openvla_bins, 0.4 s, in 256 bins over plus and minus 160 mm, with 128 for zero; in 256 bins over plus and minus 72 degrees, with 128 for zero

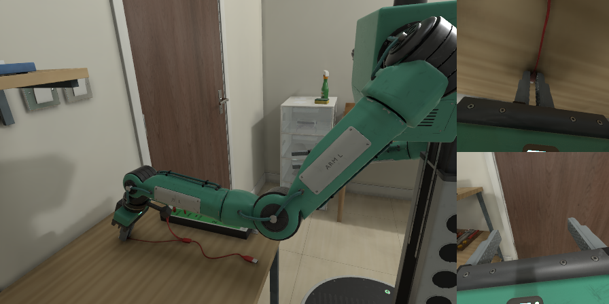R 303 36 1252, -97 6 22, 17 -46 87, 110. L -309 247 821, -37 82 44, -29 35 -89, 10. Base. Camera 517, -6 -93 -35

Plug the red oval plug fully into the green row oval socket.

128 128 128 128 128 128 255 128 124 127 128 128 128 1 128 128 128
